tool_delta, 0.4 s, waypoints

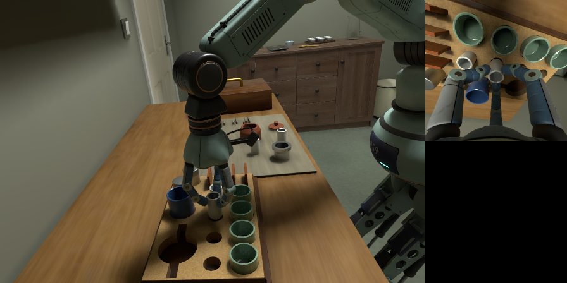R -36 350 496, -1 100 -1, -31 -1 -95, 23, tips 0 -20 146, 17 10 146, -17 10 146. Base. Camera 437, -4 41 91, 99 11 0

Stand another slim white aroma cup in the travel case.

R500500518500500500485t500506497i490494495m509495496 B500500500
